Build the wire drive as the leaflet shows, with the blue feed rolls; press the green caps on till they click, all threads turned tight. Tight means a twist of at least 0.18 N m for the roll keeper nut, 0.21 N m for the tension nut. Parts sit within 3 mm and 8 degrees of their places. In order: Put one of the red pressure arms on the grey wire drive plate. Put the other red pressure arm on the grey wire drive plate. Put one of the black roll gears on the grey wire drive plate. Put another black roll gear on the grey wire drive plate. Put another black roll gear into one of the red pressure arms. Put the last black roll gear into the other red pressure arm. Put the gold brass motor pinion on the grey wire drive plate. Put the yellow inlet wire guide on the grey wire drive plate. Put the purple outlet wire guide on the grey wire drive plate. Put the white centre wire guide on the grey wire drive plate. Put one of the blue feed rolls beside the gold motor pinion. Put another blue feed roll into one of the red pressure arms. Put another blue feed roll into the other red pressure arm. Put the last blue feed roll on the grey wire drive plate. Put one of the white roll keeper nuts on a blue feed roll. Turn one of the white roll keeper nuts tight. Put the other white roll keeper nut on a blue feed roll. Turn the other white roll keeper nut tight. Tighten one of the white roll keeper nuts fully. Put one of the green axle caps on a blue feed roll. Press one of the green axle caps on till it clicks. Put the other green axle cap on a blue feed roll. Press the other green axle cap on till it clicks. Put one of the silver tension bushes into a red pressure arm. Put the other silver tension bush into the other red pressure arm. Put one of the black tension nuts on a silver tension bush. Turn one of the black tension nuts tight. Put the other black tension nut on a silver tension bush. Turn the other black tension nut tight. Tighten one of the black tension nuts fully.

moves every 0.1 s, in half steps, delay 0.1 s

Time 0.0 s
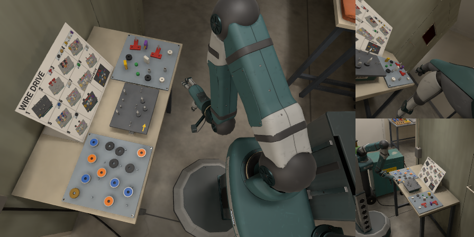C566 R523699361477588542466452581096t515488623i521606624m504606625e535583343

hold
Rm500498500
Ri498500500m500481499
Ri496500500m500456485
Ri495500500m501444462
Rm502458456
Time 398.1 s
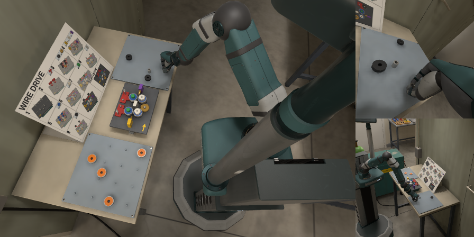C566 R497735420491600495454500589003t515534624i516560625m507544572e542605364

Ri501494498m500500497
Rm500500497
R500496500
R499480498m500500497
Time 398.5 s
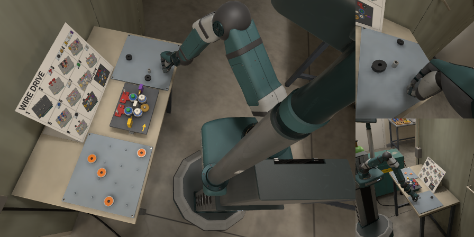C566 R497735420491600495454500589003t515534624i516560625m507544569e542605364

R498460494500498500500
R489442483500496500500
R478432469500492500500m500500497
R463436450500488500500
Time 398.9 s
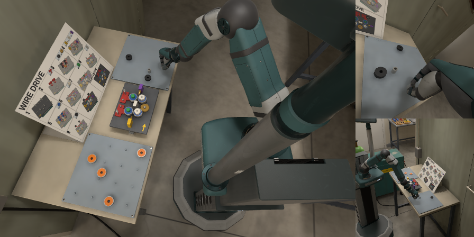C566 R495725417491599496452500588003t515534624i516560625m507544567e544599360

R451444435500484500500
R443456425499482498500
R439466420499480498500
R437474417500478500500
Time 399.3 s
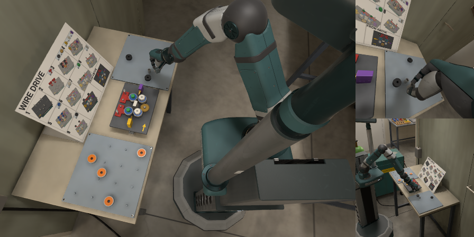C566 R485713403492600495441500581003t515534624i516560625m507544564e544590349

R434480414500478500500
R433486413498478501500
R433490413498478501500
R435494411498478501500
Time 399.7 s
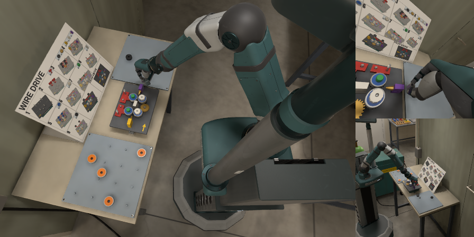C566 R473710387493600494430500571003t515534624i516560625m507544564e540587340

R435496411498478501500
R436498413500478500500
R437500414500480500500
R443502422498482501500t503507498m500501500
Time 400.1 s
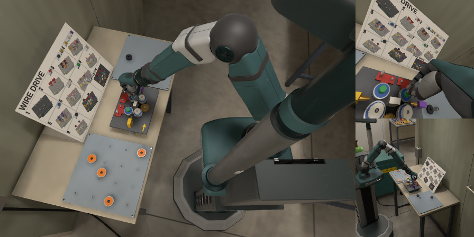C566 R457709367495600493418500557003t515534624i516560625m507544564e535587333

R451502432498484501500
R461502444500488500500
R469502458500490500500
R483500475t500506498
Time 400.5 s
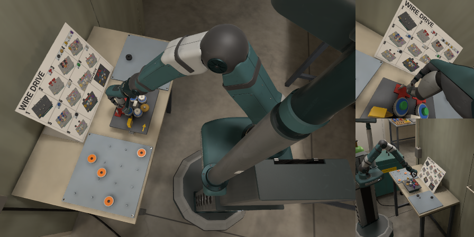C566 R448709353496600492412500548003t516535624i516560625m507545564e530589327

R494498489
hold
hold
hold
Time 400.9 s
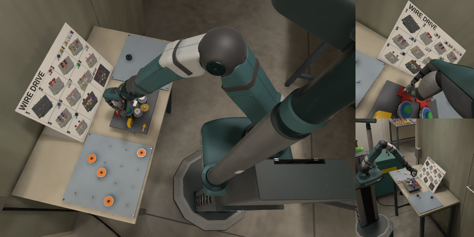C566 R446709351495600492411500546003t516534624i516560625m507545564e529589326

R500502500498502501500
R502506499500502503500
R502508499
R500510500
R500510500
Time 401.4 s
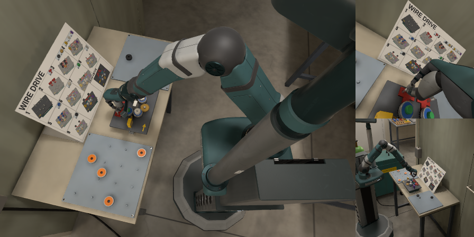C566 R446710351494599491412499547003t516534624i516560625m507545564e528590326

R500510500
R502510499
R500510500
R500510500
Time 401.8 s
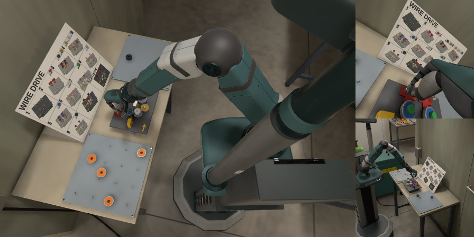C566 R446713351494599491412499547003t516534624i516560625m507545564e527591327

R500510500
R502510499
R502510499
R500512500
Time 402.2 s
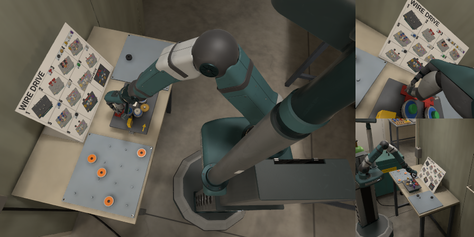C566 R446715351494599491412499547003t515534624i516560625m507545564e526592327

R500510500
R500510500
R502510499
R500510500
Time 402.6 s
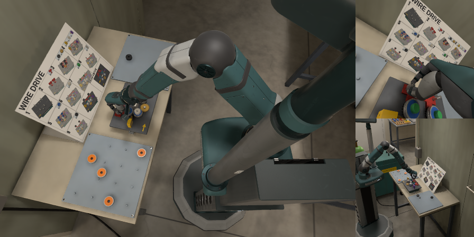C566 R446718351494599491412499547003t515535624i516560625m507545564e524594328

R500510500
R500510500
R502510499
hold
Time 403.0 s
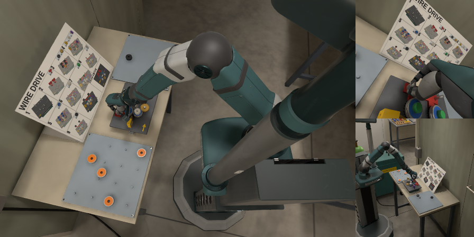C566 R446720351494599491412499547003t515535624i516560625m507545564e523595328

R500502500
hold
hold
Rt502505499i501495499
Rt500502500i500498500
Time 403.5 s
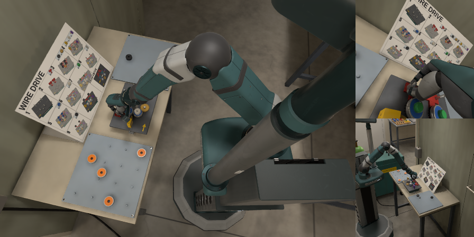C566 R446721351494599491412499547003t515534624i516560625m507545564e523596328

Rt500499500i500501500
Rt500497500i500503500
hold
hold
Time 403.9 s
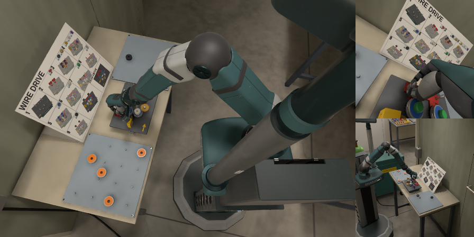C566 R446721351494599491412499547006t515532624i516562625m507545564e523596328

Rt500499500m500500502
Rt500499500i499501500
Rt500498500m500498505
Rm499499504
hold
R501496502t500497501i500502500m500500502
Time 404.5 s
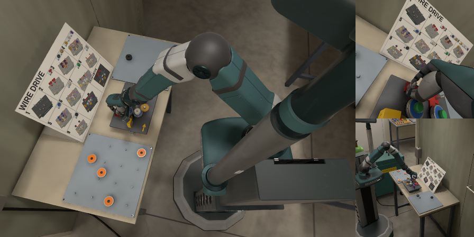C566 R446721351494599491412499547009t515530624i515564626m507543568e523596328

R502480499m500500502
R502462499t500498500m500500502
R503442500504496499500m500500502
R507428502508490497500m500500502
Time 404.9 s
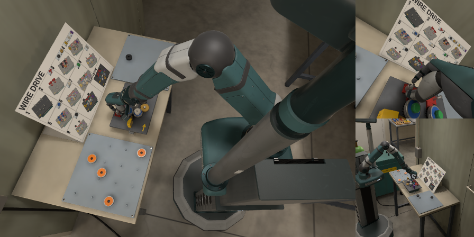C566 R446718351494599491412499547012t515527625i515566626m506543570e525593327

R521420507509490495500m500500502
R537420514509492495500m500500502
R558444525509496495500
R577476533508500494500
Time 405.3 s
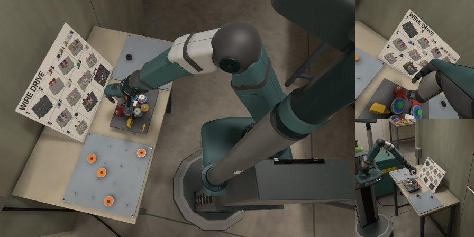C566 R451700353497600497409498541013t515527624i515567626m506543573e536583324

R583508537508500494500
R580530536508500494500
R572542532508500494500
R562544530508500494500
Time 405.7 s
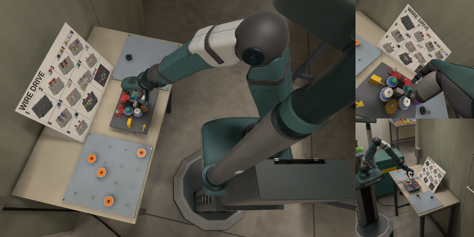C566 R468700360501600504409499541013t515527624i515567626m506543574e545578325

R554540526506500495500
R542534520505500496500
R524520511
hold
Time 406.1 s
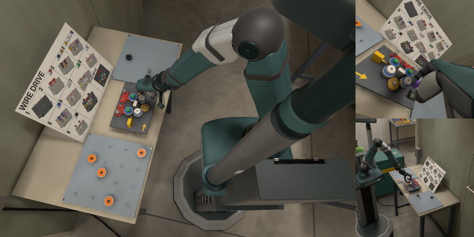C566 R480709365504600509409500541013t515527624i515567626m506543574e544580329

R502500503500500500500
hold
hold
R500500500
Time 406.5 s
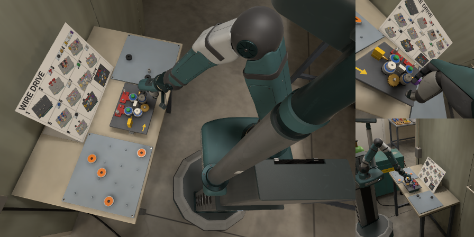C566 R481709366504599509409500541013t515527624i515567626m506543574e544580330

B503500500
B513500500
B527500500
B540500500
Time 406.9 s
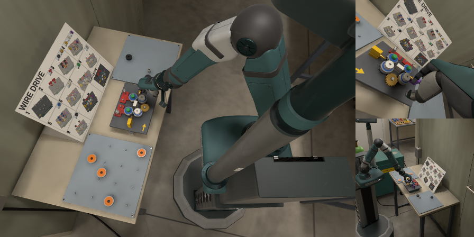C566 R481709369504599510409500541013t515527624i515567626m506543574e544580332

B550500500
B556500500
B558500500
B557500500
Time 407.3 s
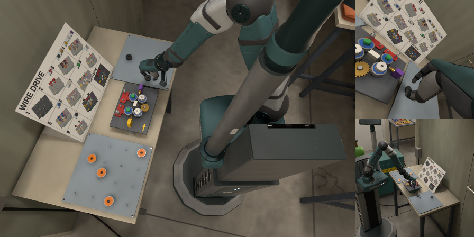C566 R481709393504599509409500541013t515527624i515567626m506543574e544580353

B553500500
B544500500
B533500501
B519500501
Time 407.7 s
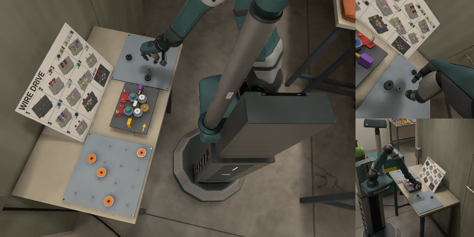C566 R480710415504600509409500541013t515527624i515567626m506543574e543580376

hold
hold
hold
hold
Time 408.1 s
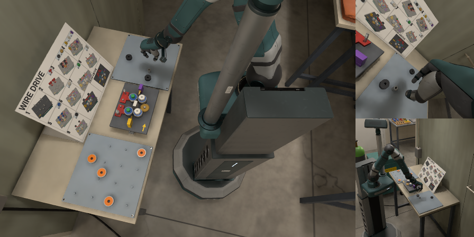C566 R480709417504599509409500541013t515527624i515567626m506543574e543580381

hold
hold
hold
hold
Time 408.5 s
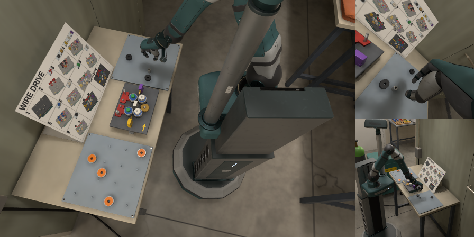C566 R480709417504599509409500541013t515527624i515567626m506543574e543580381

R500530500
R502560499
R500566500
R500556500
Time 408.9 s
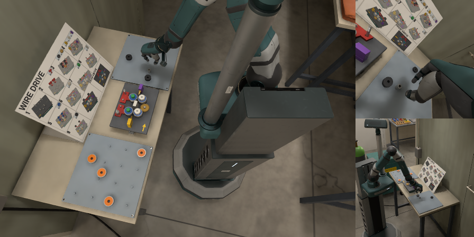C566 R480716417504599509409500541013t515527624i515567626m506543574e539584384

R502532499
hold
R502500499
hold
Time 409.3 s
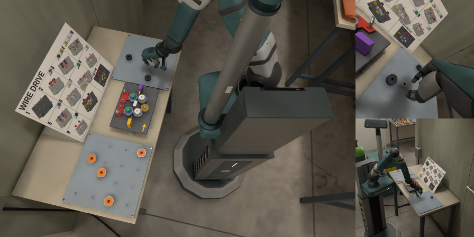C566 R480724417504599509409500541013t515527624i515567626m506543574e533589387

R498502501
R488518502
R481534502500498500500
R483538501
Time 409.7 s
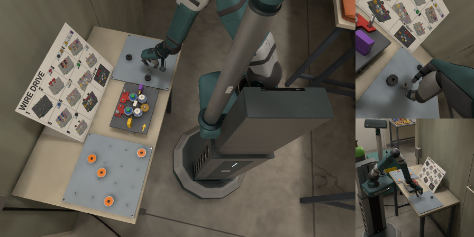C566 R479726417504600509408500540013t515527624i515567626m506543574e532590388

R487536503
R496530501
R499522498
hold
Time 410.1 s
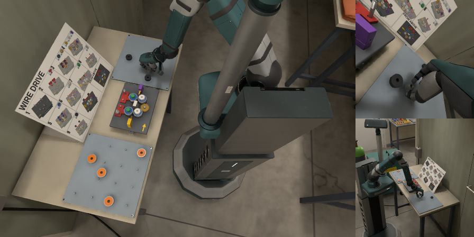C566 R476734417504600509408500540013t515527624i515567626m506543574e526597390

R500502500
hold
Rt500504500i500494500
hold
Rt500504500i500494500
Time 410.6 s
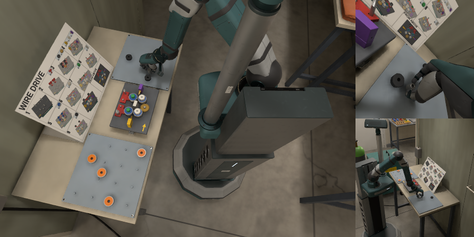C566 R476735417504600509408500540013t515527624i515567626m506543574e525598391

Rt500504500i501494500
Ri501494500
Rt500499500i500498499
Rt501503499i501495498
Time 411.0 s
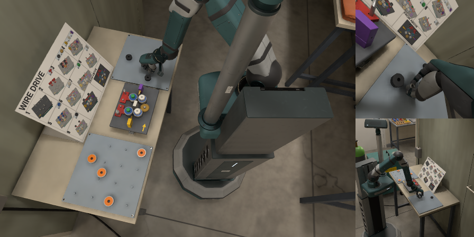C566 R476735417504600509408500540005t515532624i516559626m506543574e525598391

Rt501507498i501493497m500500497
Ri501494498
Rm500500497
Rm500500497
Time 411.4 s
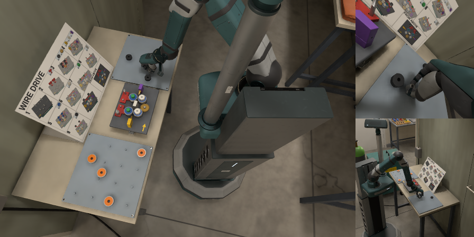C566 R476735417504600509408500540004t515532624i516558625m507543572e525598391

Rm500500497
Rm500500497
R499490498
R498474494500498500500m500500497
R491460482500494500500
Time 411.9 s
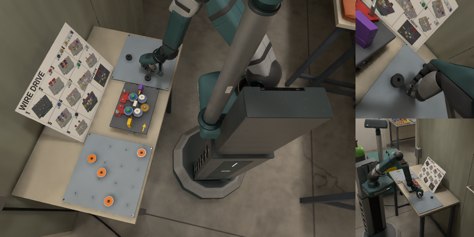C566 R476734417504600509408500540004t515532624i516558625m507543568e526597390

R480454465500490500500
R467452449500486500500m500501498
R459454435500482500500
R456456425500480500500
